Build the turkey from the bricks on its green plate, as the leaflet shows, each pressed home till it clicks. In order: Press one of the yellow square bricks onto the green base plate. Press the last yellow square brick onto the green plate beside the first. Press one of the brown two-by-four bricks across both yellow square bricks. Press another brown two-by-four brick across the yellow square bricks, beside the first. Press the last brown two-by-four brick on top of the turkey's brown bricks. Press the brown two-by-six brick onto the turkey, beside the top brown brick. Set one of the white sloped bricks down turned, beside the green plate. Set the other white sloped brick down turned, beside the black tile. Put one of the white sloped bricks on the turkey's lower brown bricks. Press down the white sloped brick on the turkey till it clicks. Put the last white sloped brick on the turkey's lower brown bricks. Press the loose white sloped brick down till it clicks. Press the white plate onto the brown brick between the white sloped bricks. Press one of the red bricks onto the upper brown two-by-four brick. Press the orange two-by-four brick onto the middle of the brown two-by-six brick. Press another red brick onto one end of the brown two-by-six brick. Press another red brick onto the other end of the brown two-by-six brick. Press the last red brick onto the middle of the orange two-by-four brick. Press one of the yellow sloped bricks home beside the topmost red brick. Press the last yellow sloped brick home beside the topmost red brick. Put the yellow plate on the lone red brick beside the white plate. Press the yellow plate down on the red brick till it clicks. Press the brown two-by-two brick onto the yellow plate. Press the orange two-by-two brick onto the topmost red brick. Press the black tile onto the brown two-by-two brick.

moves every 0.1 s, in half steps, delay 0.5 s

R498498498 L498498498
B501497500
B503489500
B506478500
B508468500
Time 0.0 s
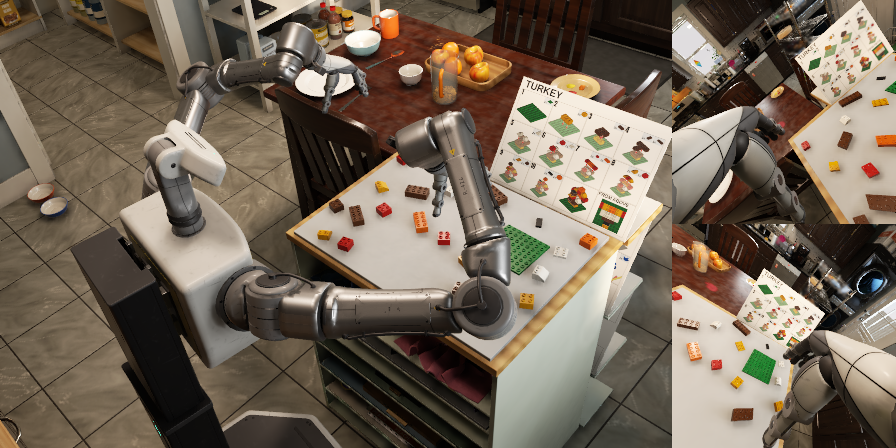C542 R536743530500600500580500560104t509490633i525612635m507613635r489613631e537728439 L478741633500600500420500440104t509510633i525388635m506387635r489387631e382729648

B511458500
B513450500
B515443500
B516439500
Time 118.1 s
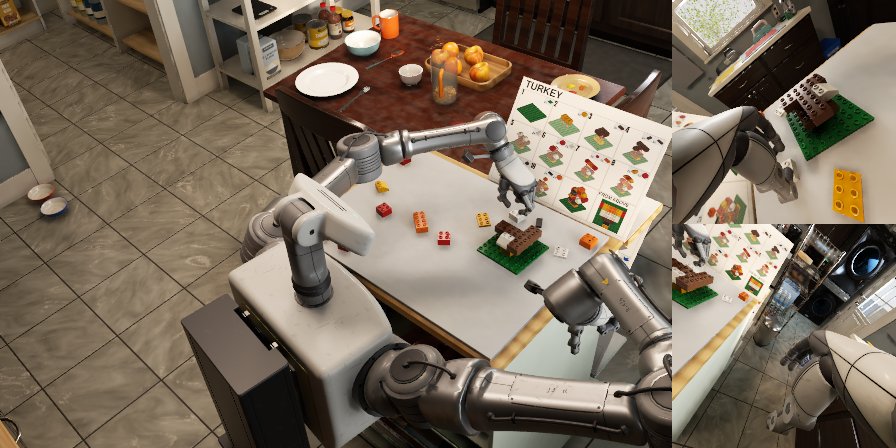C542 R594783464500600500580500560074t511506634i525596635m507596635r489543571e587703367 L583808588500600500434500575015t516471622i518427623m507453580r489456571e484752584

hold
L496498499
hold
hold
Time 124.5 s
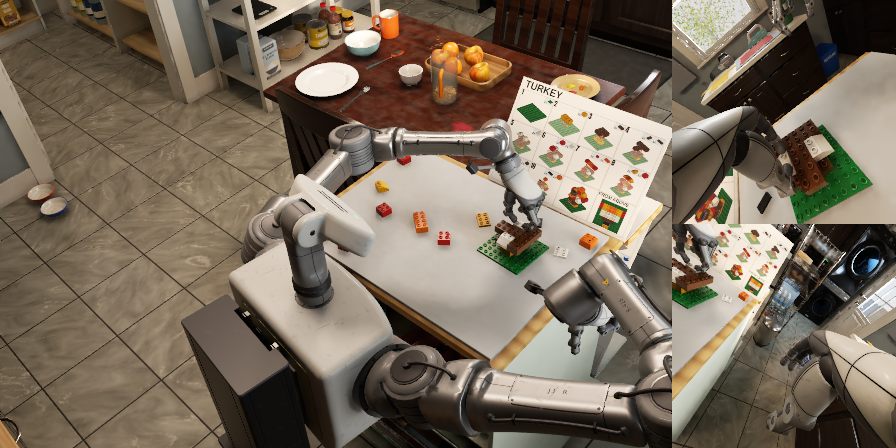C542 R594783464500600500580500560074t511506634i525596635m507596635r489543571e586703367 L581800566498600501434498575008t517466623i518431624m507452568r488454560e480747587

hold
hold
hold
L498502500
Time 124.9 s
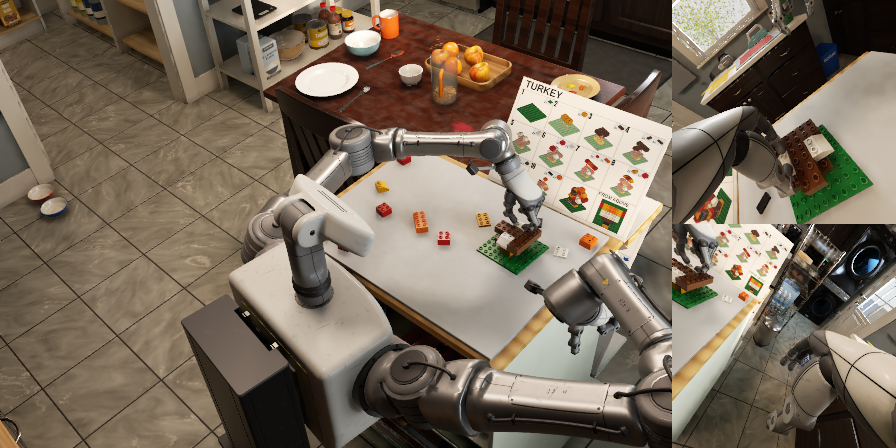C542 R594783464500600500580500560074t511506634i525596635m507596635r489543571e586703367 L581800565498600501434498575008t517466623i518431624m507452568r488454560e480748587

L498506500
L496508499
L496508499
L496510499
L496512499
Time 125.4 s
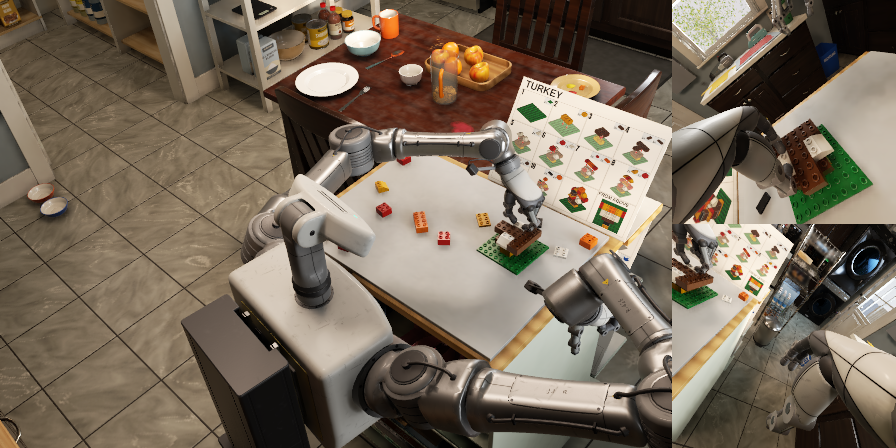C542 R594783464500600500580500560074t511506634i525596635m507596635r489543571e586703367 L581801565498600501434498575008t517466623i518431624m507452568r488454560e480748587

hold
hold
hold
hold
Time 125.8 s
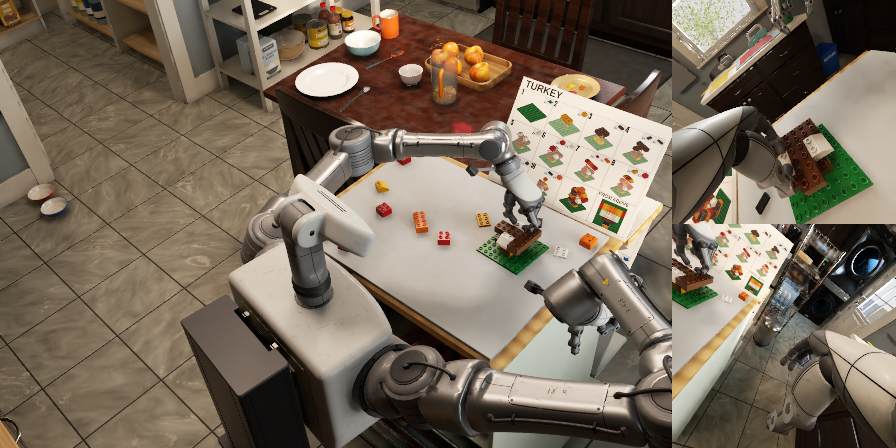C542 R594783464500600500580500560074t511506634i525596635m507596635r489543571e586703367 L581801565498600501434498575008t517466623i518432623m507452568r488454560e480748587

hold
L496508499t500496499i500503500
L496504499t500499500i500501500
L496500499t500501500i500499500
L496498499
L496490499t500502500i500498500
L498482500t500502500i500498500
L498470500t499504500i499497500m500501504r500501503
L500466500498500498500m500501507r501502506
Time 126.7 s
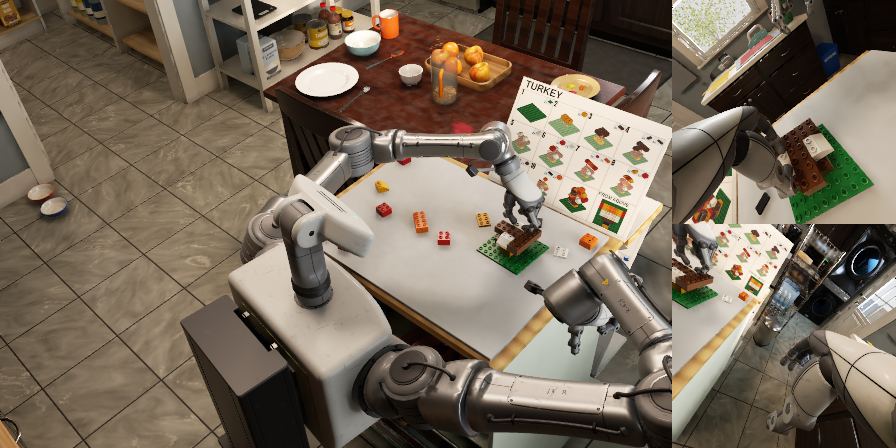C542 R594783464500600500580500560074t511506634i525596635m507596635r489543571e587703367 L581801565498600501434498575009t517467623i518432623m507452568r488454560e480748587

L502476502t500502500i500498501m500501509r501503507
L503490505499500496500m500500507r500501506
Lm500500505r500500505
hold
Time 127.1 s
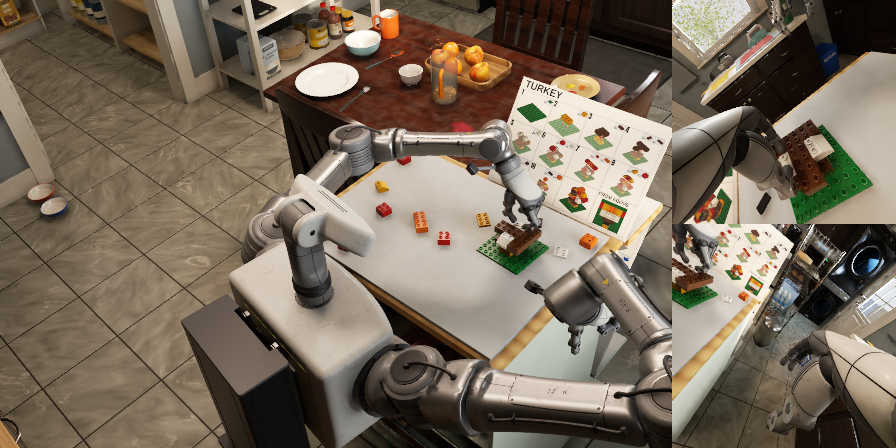C542 R594783464500600500580500560074t511506634i525596635m507596635r489543571e586703367 L581800565498600501434498575011t517468623i518430623m507452568r488454560e480747587

L498498500
hold
hold
Lt501491502i499488504m500499506r500501502
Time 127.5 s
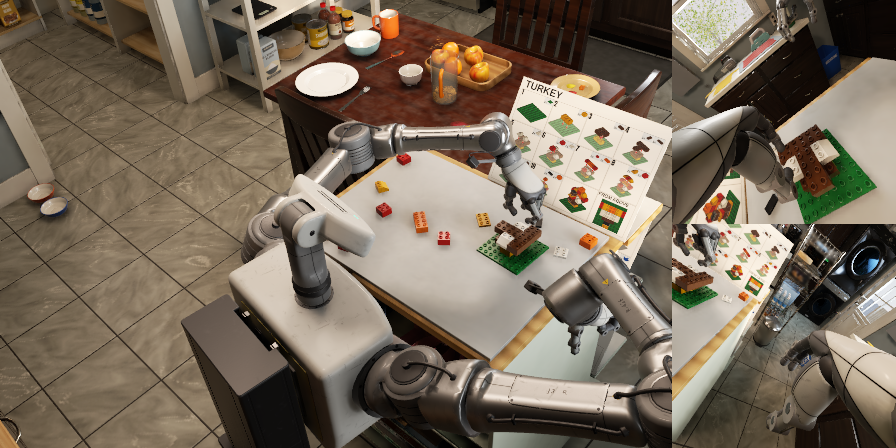C542 R594783464500600500580500560074t511506634i525596635m507596635r489543571e586703367 L582795566500600500434500575015t516471623i518428624m507453577r489457568e480746587

Lt505470502i500462505m498489533r500502517
Lt510444493i503441496m497444555r497473551
Lt512439481i509437480m498397532r493417550
Lt509457479i509458478m500400497r493394518
Lt505479484i508481485r496420485
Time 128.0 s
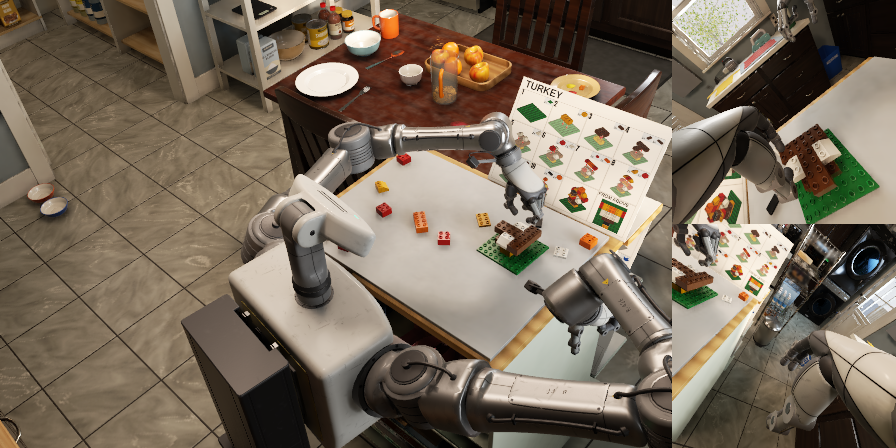C542 R594783464500600500580500560074t511506634i525596635m507596635r489543571e586703367 L582795566500600500434500575015t516471623i518427624m507453579r489456571e480746587

Lt502491491i504496496m501478483r499468481
Lt500500499i498511511m500500501r499492492
Lt498511500i490542528m499543521r500519512
Lt496530495i491576529m500596508r504576514
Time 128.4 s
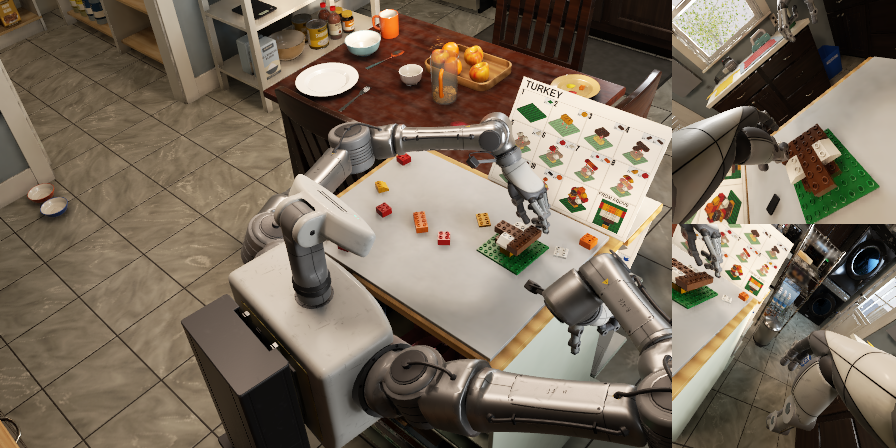C542 R594783464500600500580500560074t511506634i525596635m507596635r489543571e586703367 L582795566500600500434500575022t525420620i521366622m503397637r486428625e480746587

Lt494549484i495584514m502601467r507603478
Lm503564446r507578449
Lr503530450
Lt500504494
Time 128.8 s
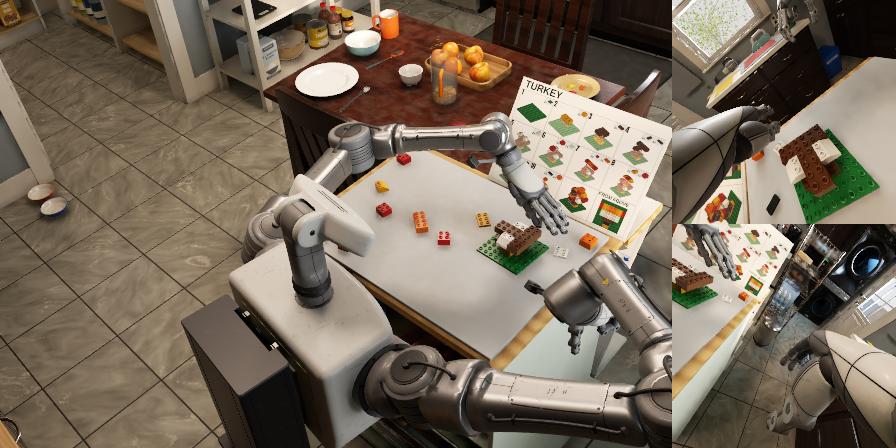C542 R594783464500600500580500560074t511506634i525596635m507596635r489543571e586703367 L582795566500600500434500575038t530398604i528350610m505338614r482349611e480746587

Lt500502499i500504499m500500496r500500492
L498500500t500502499i500503499m500500498
L498506500
L496514499t500501498
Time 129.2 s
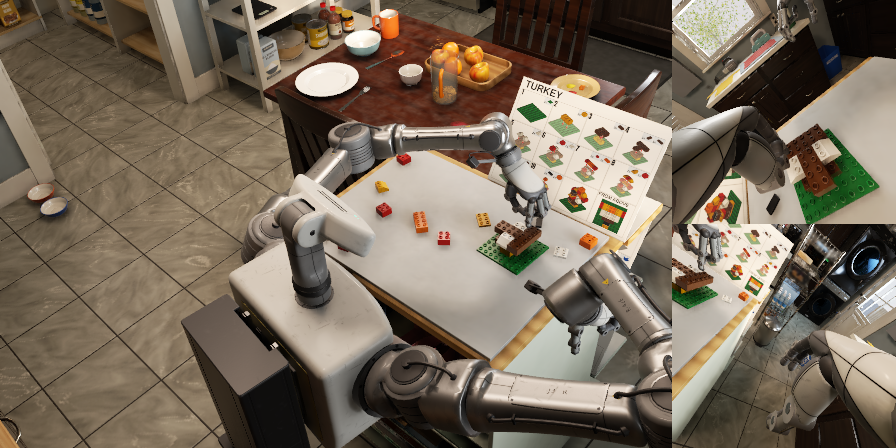C542 R594783464500600500580500560074t511506634i525596635m507596635r489543571e586703367 L582795566500600500434500575000t523445595i518436638m506450595r488453595e480746587

L496512499t500500497
L498508500e509504496
L498508500e509502496
L496512499e507502497
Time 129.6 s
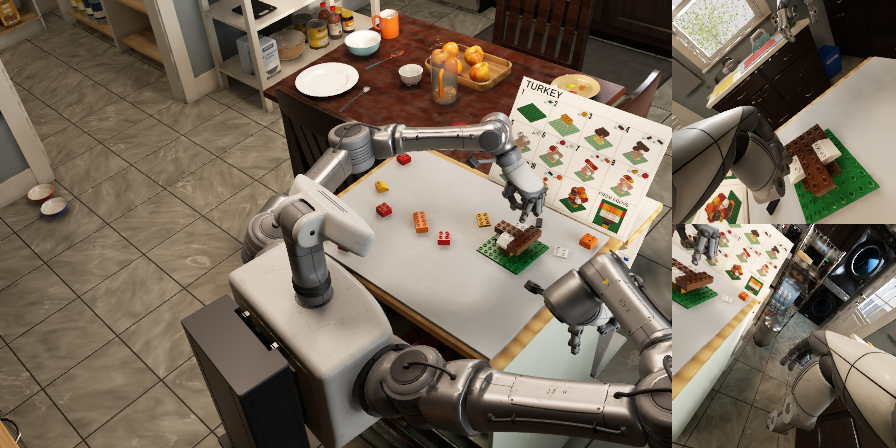C542 R594783464500600500580500560074t511506634i525596635m507596635r489543571e586703367 L582795566500600500434500575000t522451590i518447635m507453581r489457571e480746587

L496514499i500501500e505510497
L496516501e505510497
Li500498501
hold
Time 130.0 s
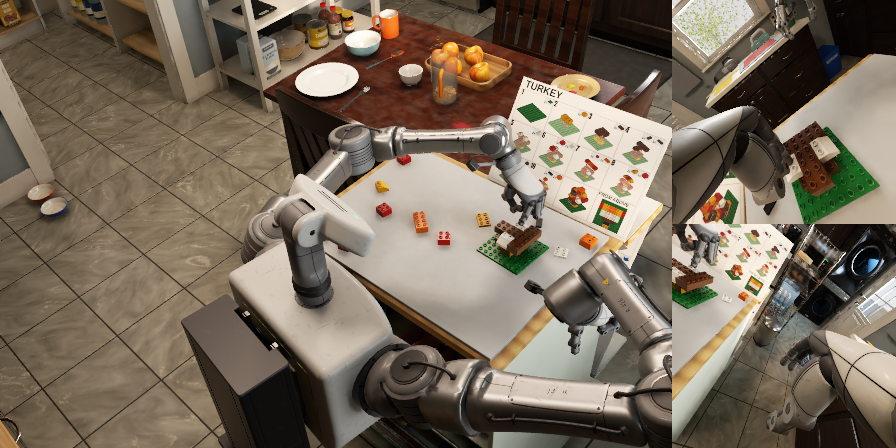C542 R594783464500600500580500560074t511506634i525596635m507596635r489543571e586703367 L582797566500600500434500575000t523452587i519449634m507453580r489457571e480747587

hold
Li499496501
L494516501500502502500
Li499495502
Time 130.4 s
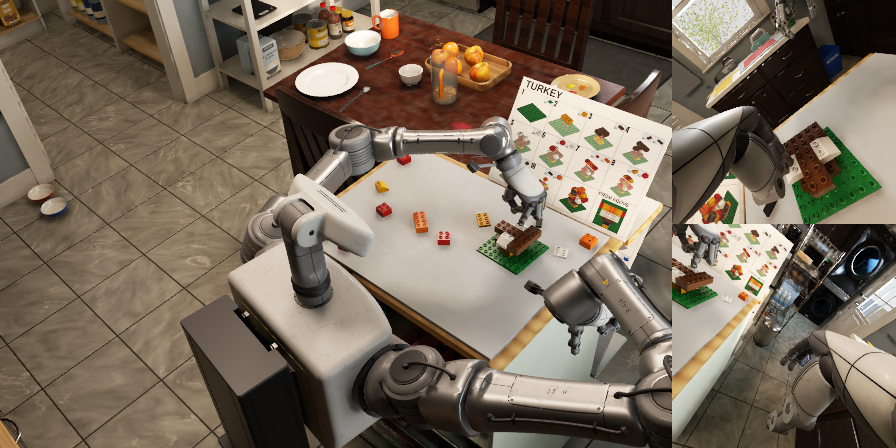C542 R594783464500600500580500560074t511506634i525596635m507596635r489543571e587703367 L582798566501600500434500575000t523452586i519451634m507453580r489457571e480747587

Li499495502
hold
L493514503
L491508506
L488500510i499494502
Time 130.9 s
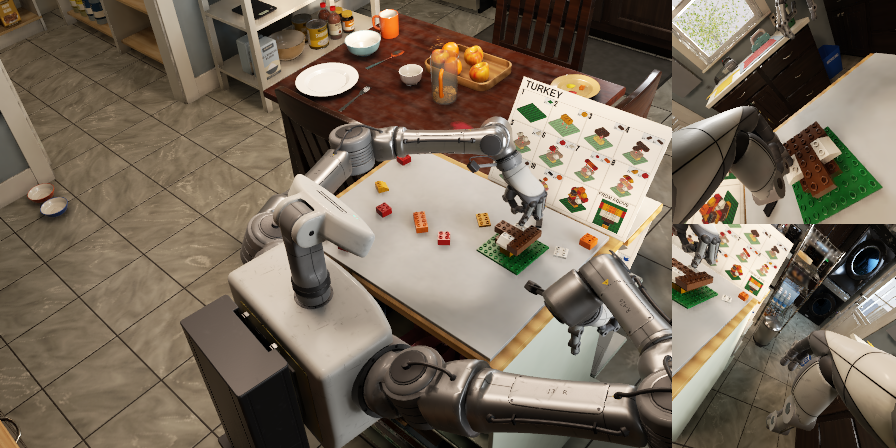C542 R594783464500600500580500560074t511506634i525596635m507596635r489543571e587703367 L583798566501600500435500576000t523452586i519450633m507453580r489457571e481747587

L485494511
L485488511
L491480506i500501500
L498474500i501503499
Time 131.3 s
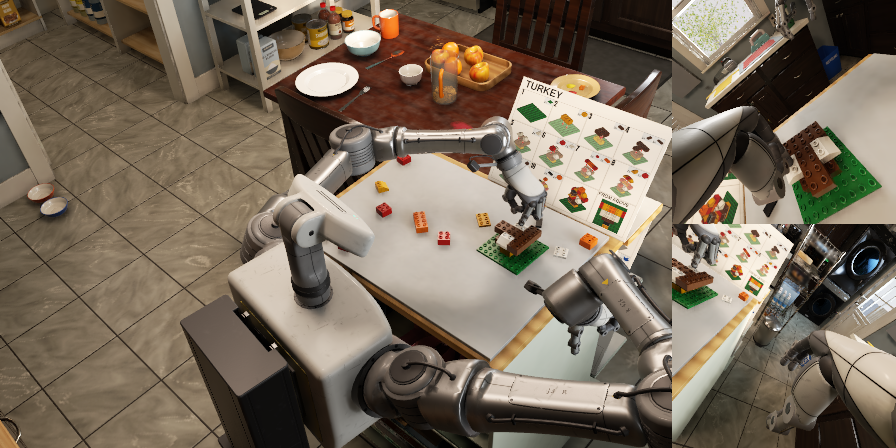C542 R594783464500600500580500560074t511506634i525596635m507596635r489543571e587703367 L582798566500600500435500576000t523452586i519450634m507453580r489457571e481747587

L513466488i501503499
L526460481
L535470477i500501500
L535486477
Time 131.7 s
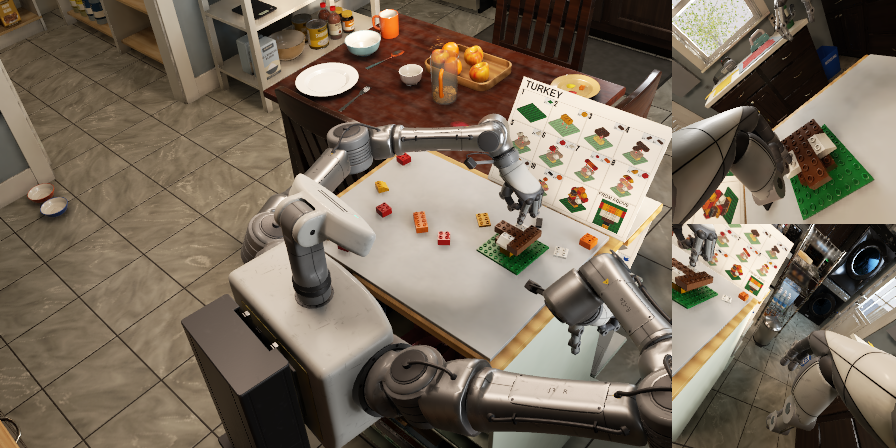C542 R594783464500600500580500560074t511506634i525596635m507596635r489543571e587703367 L580797568500600500435500576000t523452586i518444636m507453580r489457571e479746588

L524500484
L512504492
L503502496
hold
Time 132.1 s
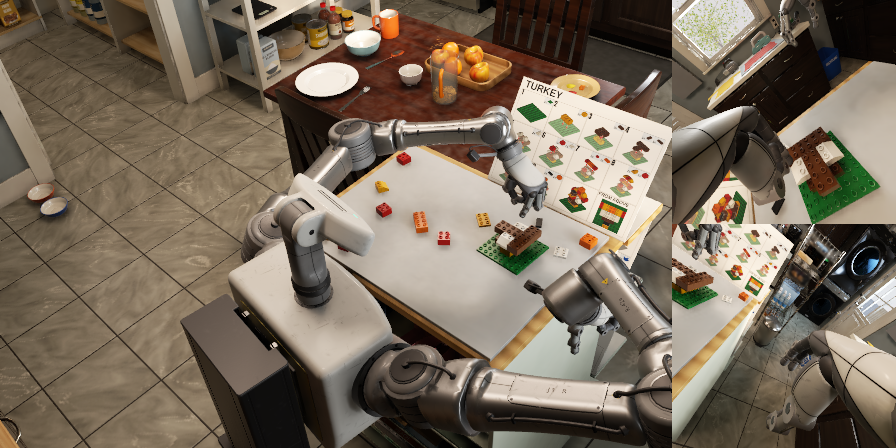C542 R594783464500600500580500560074t511506634i525596635m507596635r489543571e586703367 L583790566500600500435500576000t523452586i519448635m507453580r489457571e482743587

hold
hold
Lt499500509i498491503
Lt496507530i497471505
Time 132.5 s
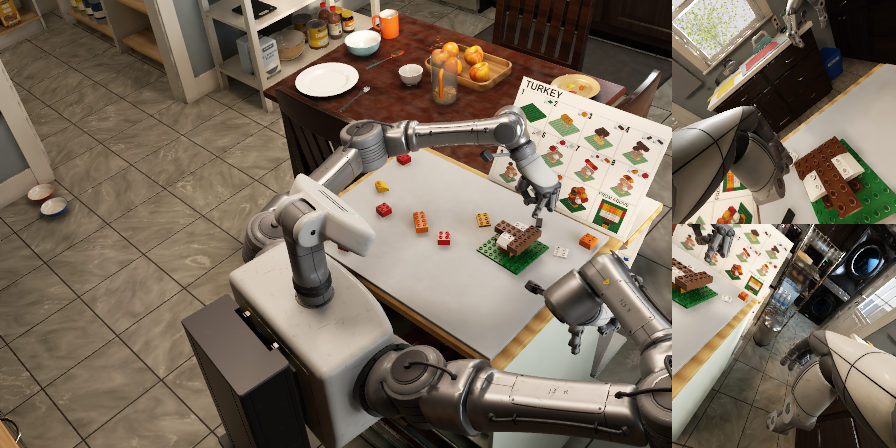C542 R594783464500600500580500560074t511506634i525596635m507596635r489543571e587703367 L589789563499600500435500576000t523452586i519448635m507453580r489457571e488743583

Lt491531545i498459503
Lt488555535i499452497
Lt490549516i500467495
Lt495526501i500482496
Lt498510498
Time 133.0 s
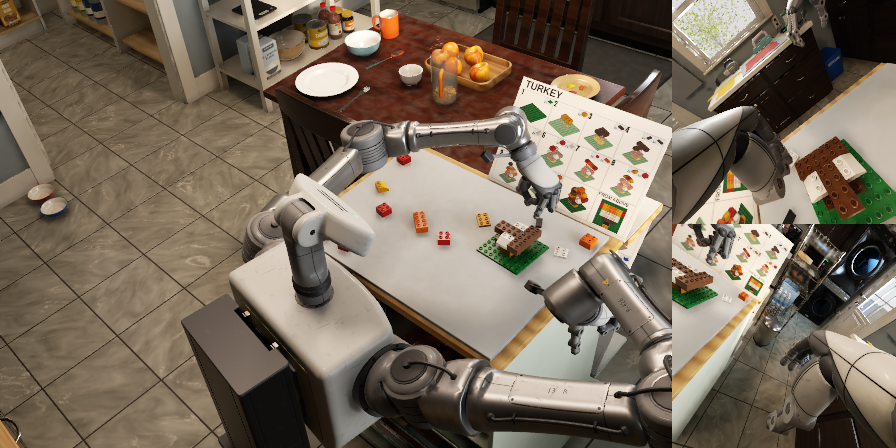C542 R594783464500600500580500560074t511506634i525596635m507596635r489543571e587703367 L589790563500600500435500576000t522452592i518443636m507453580r489457571e488743583

hold
hold
hold
hold
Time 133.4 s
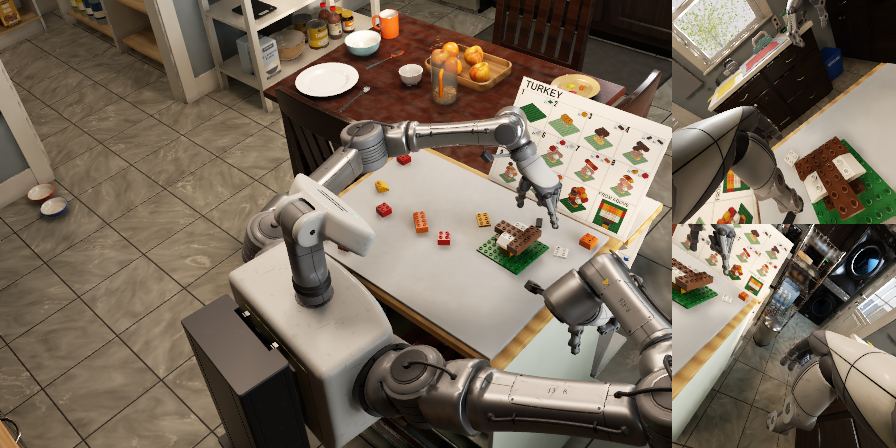C542 R594783464500600500580500560074t511506634i525596635m507596635r489543571e587703367 L589790563500600500435500576061t510501635i516394636m507453580r489457571e488743583

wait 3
L498488498500494500500t500496501i500505501
L501480496500486500500t501493501i500509501
L505482495500466498500t501490501i500511501e486482509
L509492494500448498500t502490500i500510500
L514496493500434500500t502490500i500510498
L516498489500426500500t502491497i500510494
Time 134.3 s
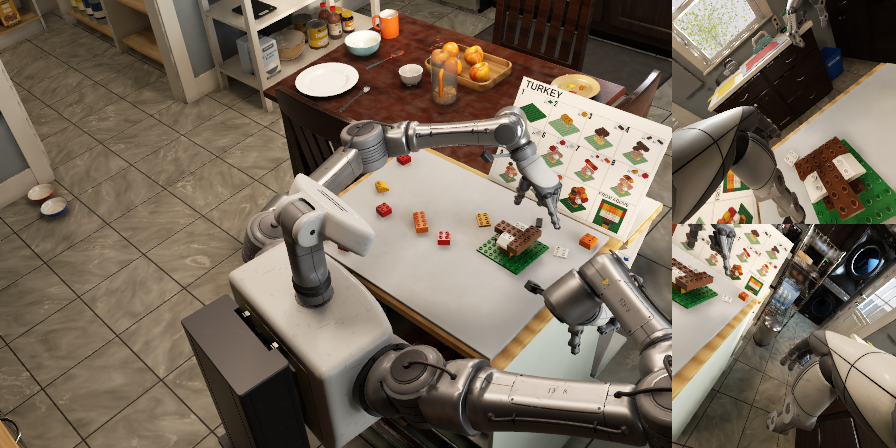C542 R594783464500600500580500560074t511506634i525596635m507596635r489543571e587703367 L589790563500600500435500576074t509511633i516388634m507453580r489457571e488743583

L518498489500422498500t502490494i500510492
L519500487500422498500t502490491i500509490
L519500487502424498500t503490491i501509494
L519504487502424498500t502491494
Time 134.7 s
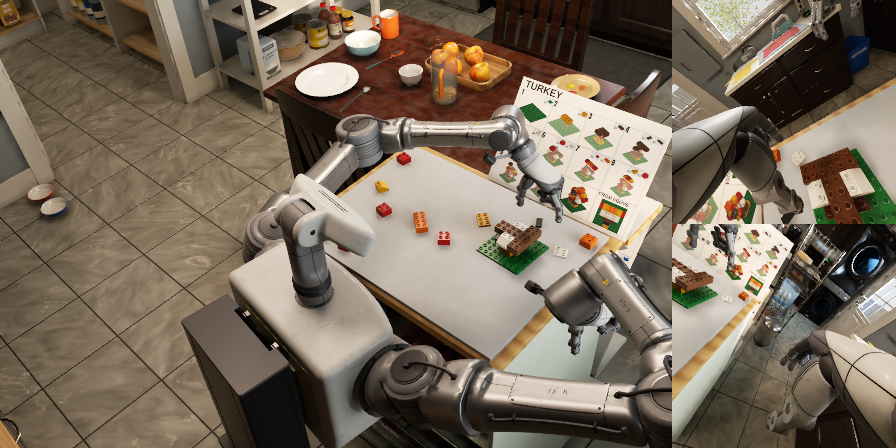C542 R594783464500600500580500560074t511506634i525596635m507596635r489543571e586703367 L591787562500600500419500558057t510500634i516401636m507453580r489457571e485739585

L518518489502422498500t501492497i500504499
L518536489502422498500t501497501i500501500
L518560489502422498500t499503503i501504499m500500499r500500499
L518576489502422498500t499506501i500501500m500499500r500500501e567548440
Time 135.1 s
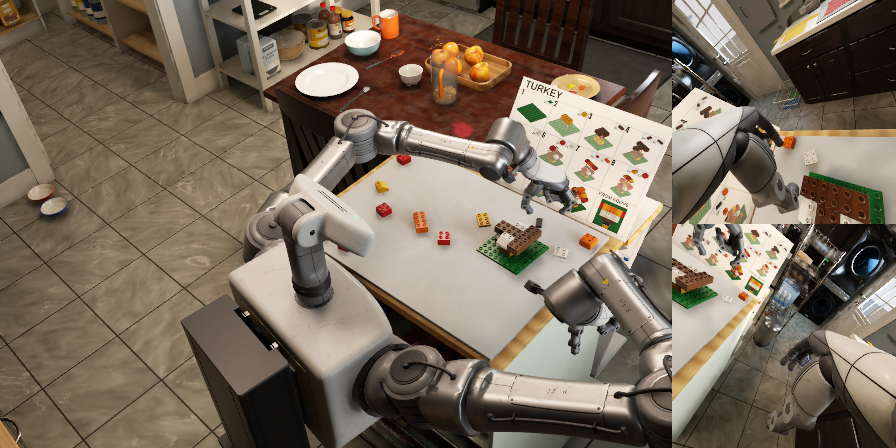C542 R594783464500600500580500560074t511506634i525596635m507596635r489543571e586703367 L596787560499600499400499505036t513486628i516415627m507453580r489457571e485737585

L516576489504428501500t500501498i500502500m500500501
L512564490504438501500t501498497m500500501r500500501
L506544493504458501500t501496498
L500522498502478498500t501495500
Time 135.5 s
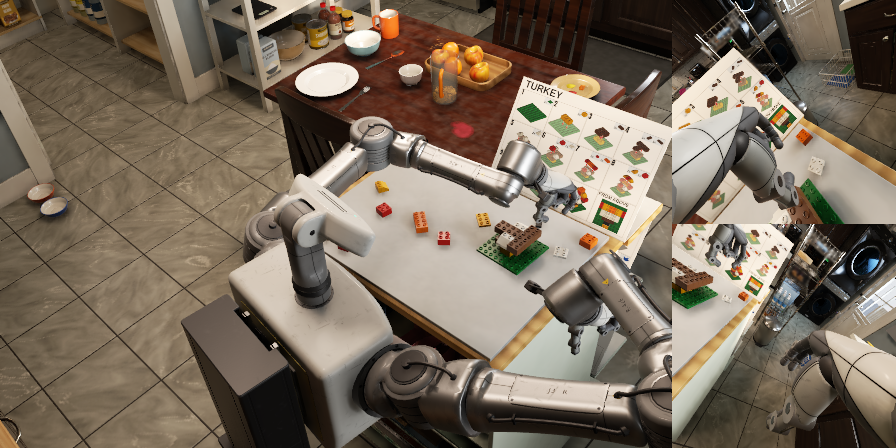C542 R594783464500600500580500560074t511506634i525596635m507596635r489543571e587703367 L600789558499600499410499457024t515477622i517421623m507453580r489457571e494741579

L498506500502490498500t500498500i500503499m500500499r500500499
Li500500501
Lt500499500i500501500
Li500499500
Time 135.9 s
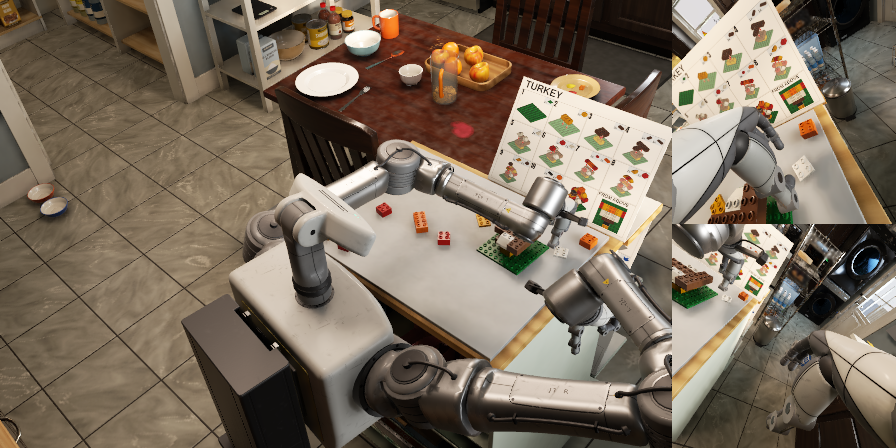C542 R594783464500600500580500560074t511506634i525596635m507596635r489543571e587703367 L604806555500600499450499414025t515480622i517423623m507453581r489457572e507750567

hold
Li500499500
hold
hold
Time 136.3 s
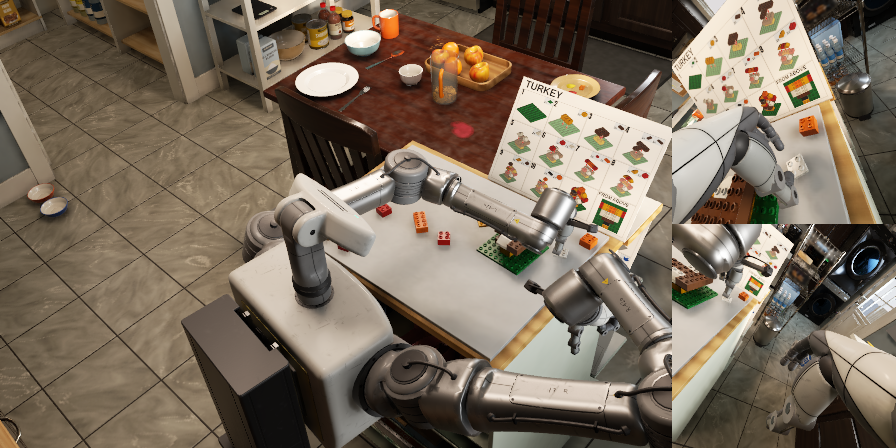C542 R594783464500600500580500560074t511506634i525596635m507596635r489543571e587703367 L605809555500600501459501409021t515476622i517425623m507453580r489457571e510753563

L498510502498502500500
L497522504
L497528504498502502500
L496526501
L496520499
L496514499
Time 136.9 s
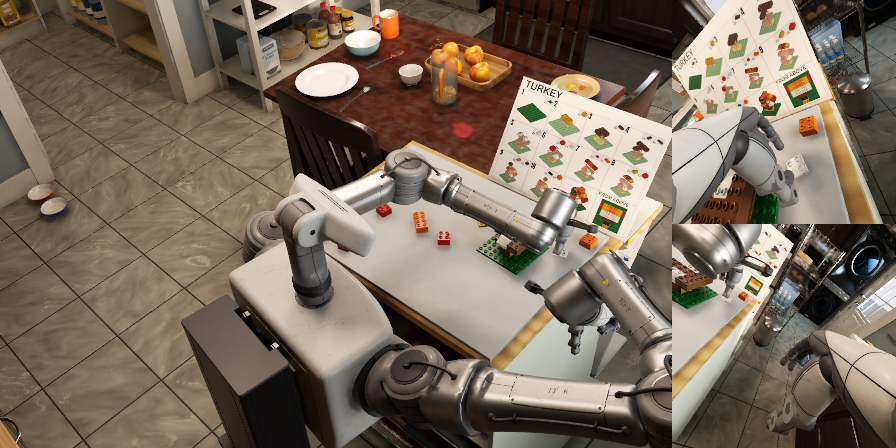C542 R594783464500600500580500560074t511506634i525596635m507596635r489543571e587703367 L605809555500600501459501409021t515475622i517424623m507453580r489457571e510753563

hold
L498502500
L498500500
hold
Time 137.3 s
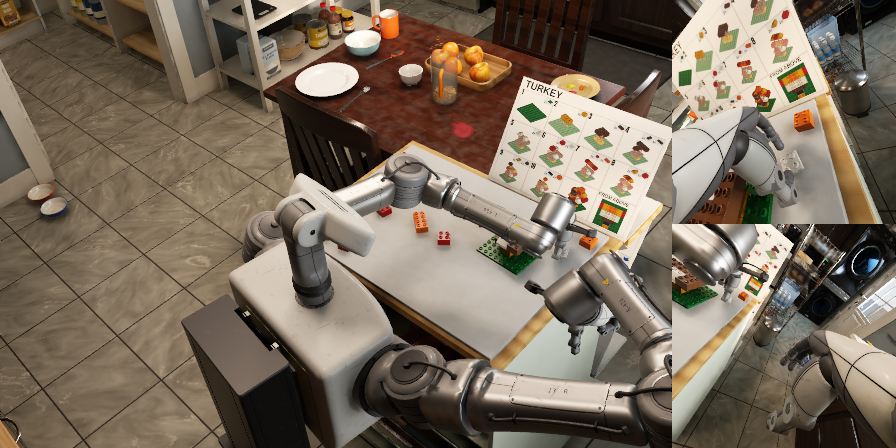C542 R594783464500600500580500560074t511506634i525596635m507596635r489543571e587703367 L605815555499600499458499409020t515475622i517424623m507453580r489457571e509756563

hold
Lt500498500i500501500
Lt501495500i501505500
hold
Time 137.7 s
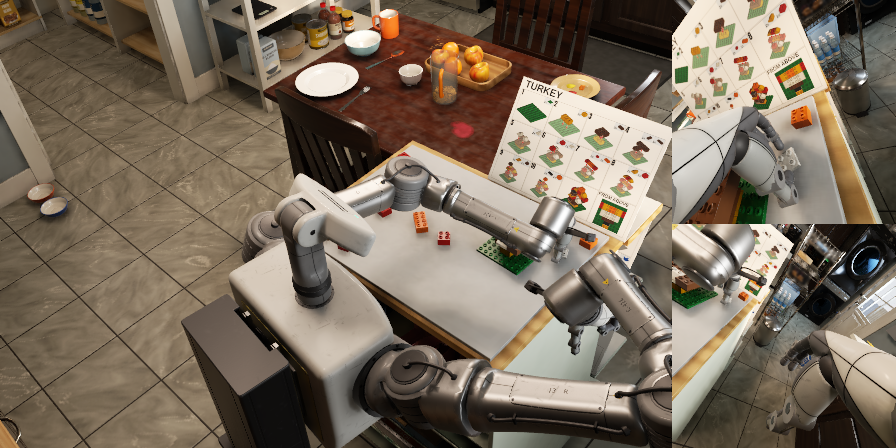C542 R594783464500600500580500560074t511506634i525596635m507596635r489543571e587703367 L605817555499600499458499409021t515475622i517424623m507453580r489457571e509757562

Lt501495500i501505500
Lt501495500i500505500
Lt500501500i499500500
Lt500497499i500503499
L496500501t500495498i501505498m500500497r500500497
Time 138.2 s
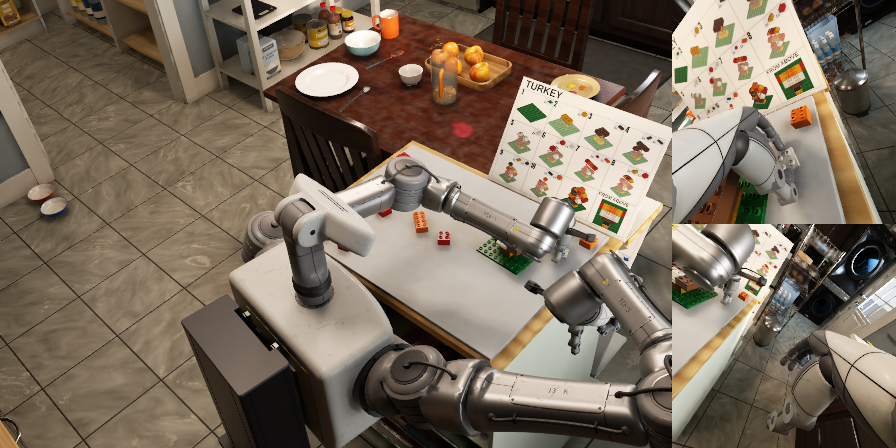C542 R594783464500600500580500560074t511506634i525596635m507596635r489543571e587703367 L605817555499600500458499409016t516472622i518427623m507453580r489457571e509757562

hold
Lt501494498i501505498m500500496r500500497
Lt501493498i501506498m500500497r500500497
Lt501492498i501507498m500500497r500500497
Lt501492498m500500497r500499497
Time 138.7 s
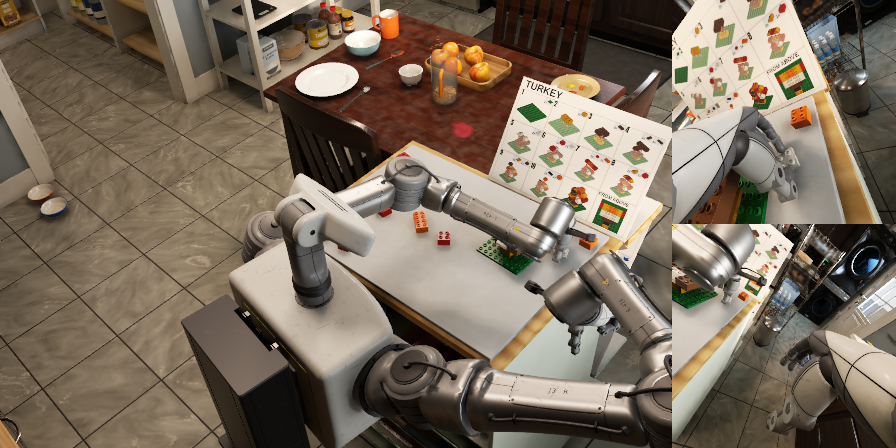C542 R594783464500600500580500560074t511506634i525596635m507596635r489543571e587703367 L605817555499600500458499409013t516470622i518429624m507453580r489457571e509757562

L498498500
L498490500t501492498m500500497r500499497e505490497
L496480499
L496458501t501493498m500500497r500499497
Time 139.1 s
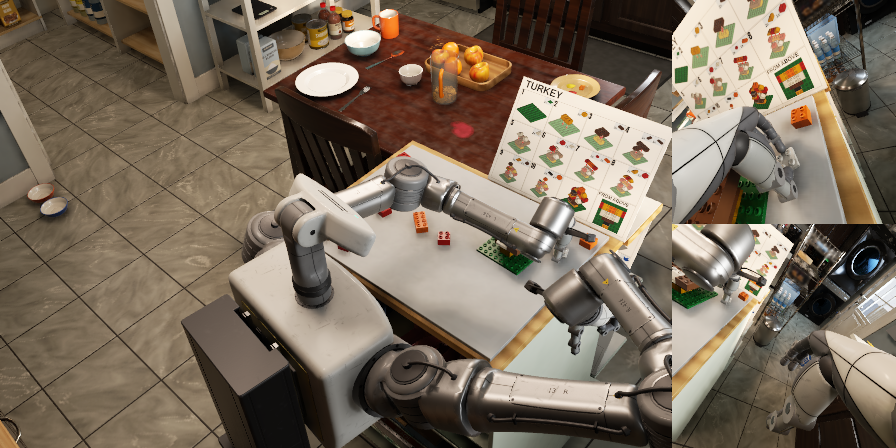C542 R594783464500600500580500560074t511506634i525596635m507596635r489543571e587703367 L605817555499600500458499409013t516470622i518429623m507453575r489457567e509757562

L491440504500502498500
L474430507500510500500t501493498m500499498r500499499
L453432511500518500500e464460548
L431438517500528500500
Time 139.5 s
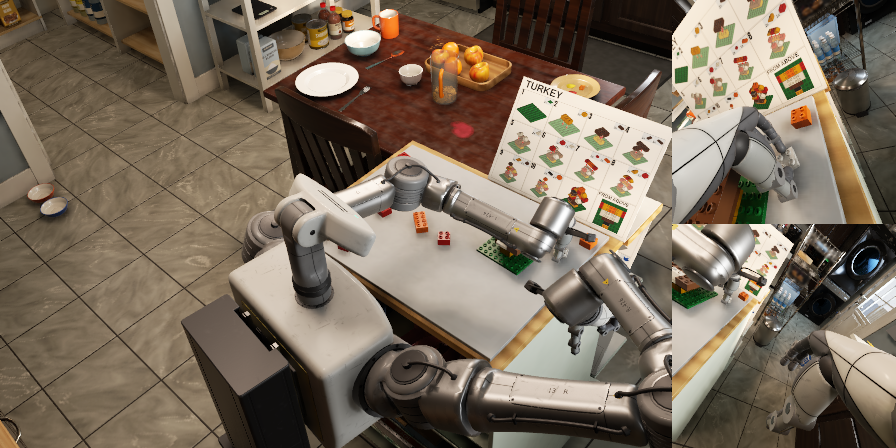C542 R594783464500600500580500560074t511506634i525596635m507596635r489543571e587703367 L605816555499600499458499409013t516470622i518429624m507453572r489456564e510756562

L414450521498534502500
L408472522498538502500
L414492521498536502500
L434510515500528502500
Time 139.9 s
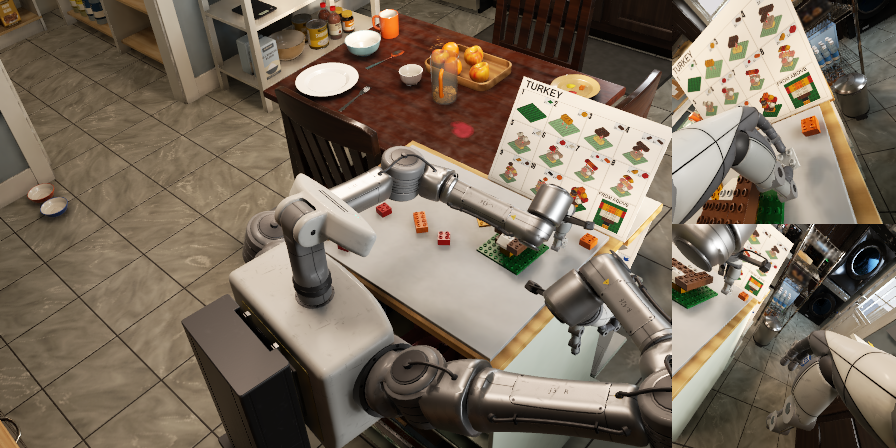C542 R594783464500600500580500560074t511506634i525596635m507596635r489543571e587703367 L603805556500600500455500411013t516470622i518429624m507453569r489454561e507751567

L457518510500518502500
L476518505
L491512502498502500500
L496506499498502500500
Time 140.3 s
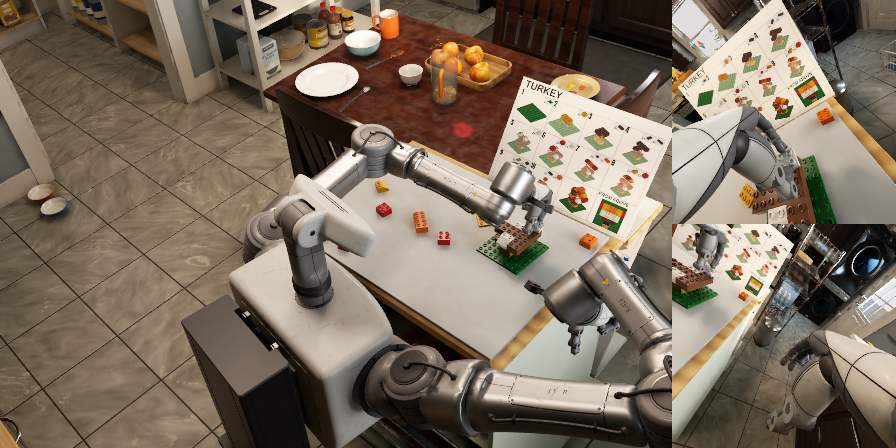C542 R594783464500600500580500560074t511506634i525596635m507596635r489543571e586703367 L587795560500600500435501424013t516470622i518429624m507452568r489454561e489744582

Le504492499
hold
hold
hold
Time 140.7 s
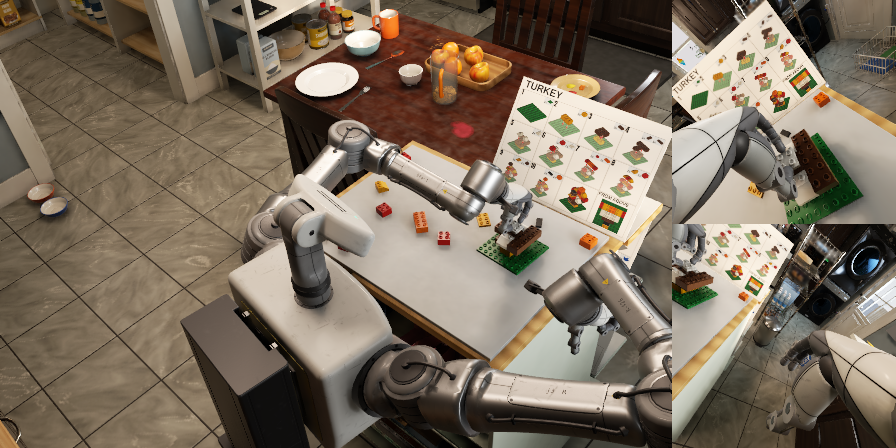C542 R594783464500600500580500560074t511506634i525596635m507596635r489543571e586703367 L577798562500600500425500434013t516470622i518429624m507452568r489454561e478746588

hold
hold
L496500499502498498500
L496502499505498497500
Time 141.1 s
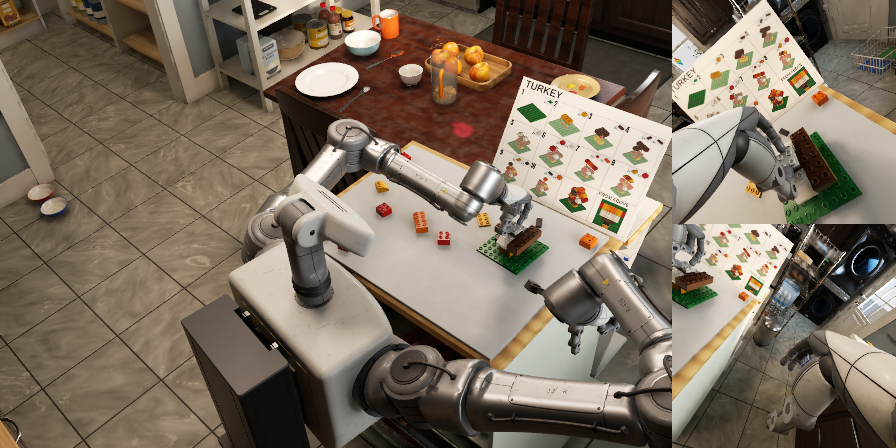C542 R594783464500600500580500560074t511506634i525596635m507596635r489543571e587703367 L577799562500600500424500435013t516470622i518429624m507452568r489454561e478745588

hold
L498502500
L498504500
hold
hold
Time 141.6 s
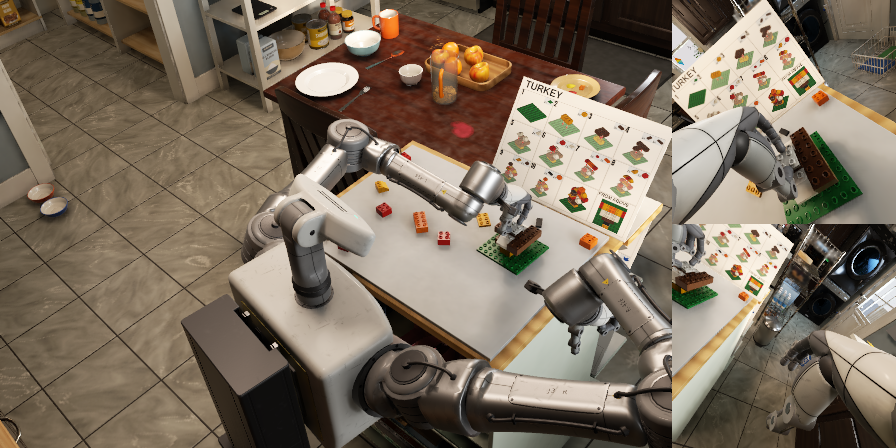C542 R594783464500600500580500560074t511506634i525596635m507596635r489543571e587703367 L576799562500600500425500434013t516470622i518429624m507452568r489454561e478745588

hold
hold
hold
hold
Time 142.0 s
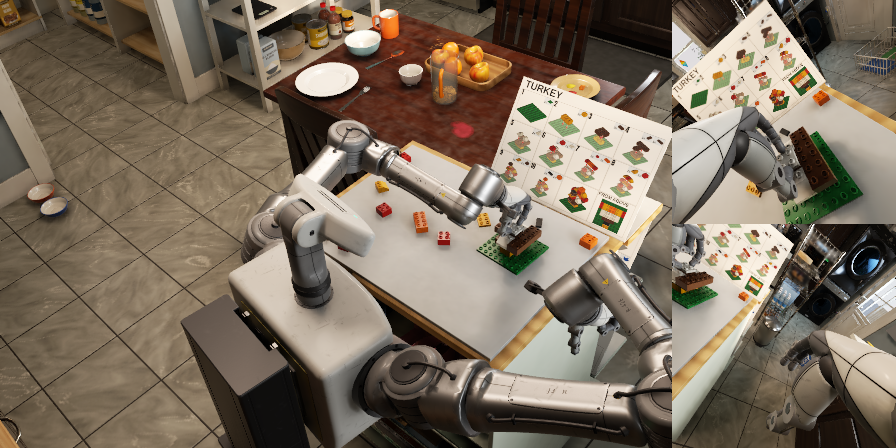C542 R594783464500600500580500560074t511506634i525596635m507596635r489543571e587703367 L576800562501600502425502434013t516470622i518429624m507452568r489454561e478746588

L498504500t501489498i501512495
L498508500t502485496i503516493
L498510502t502484496r500499500
L496512501t502484495
L498514500t502484495
L498514500
hold
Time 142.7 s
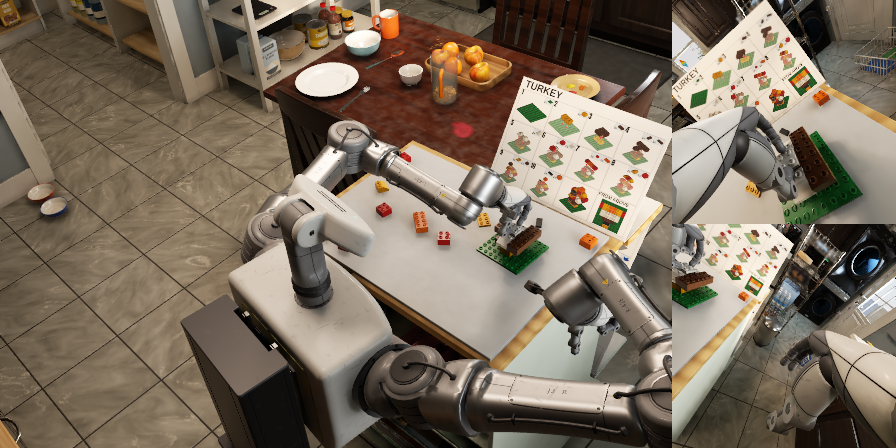C542 R594783464500600500580500560074t511506634i525596635m507596635r489543571e587703367 L576800562501600502425502434013t516470622i518429624m507452568r489454561e478746588

hold
hold
hold
hold
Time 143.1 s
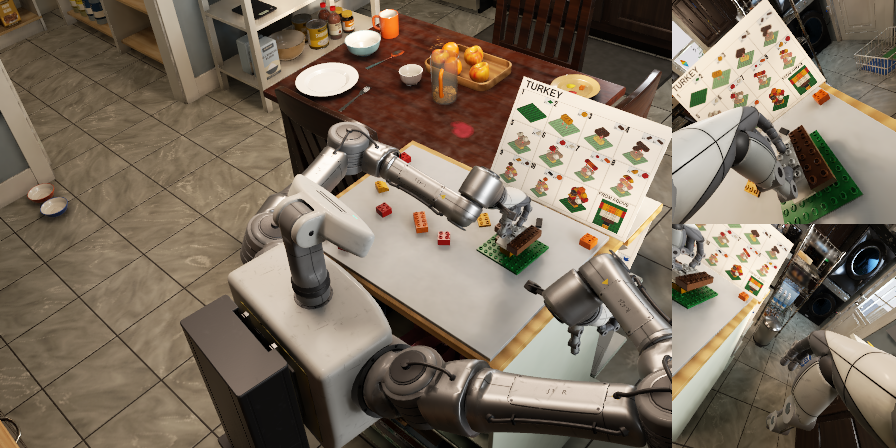C542 R594783464500600500580500560074t511506634i525596635m507596635r489543571e587703367 L576801562501600502425502434013t516470622i519430623m507452568r489453561e478747588

L498508500t501492498i500508497
L498504500t500499500i500501500
L498500502t500501500i500499500
L496496501
L496486499t500501500i500498500
L494472501t500502500i500498500
L483448505t499503500i499496500m500501504r500502504
L472432509m500500506r500501506
L461444510498500502500m500500506r500501506
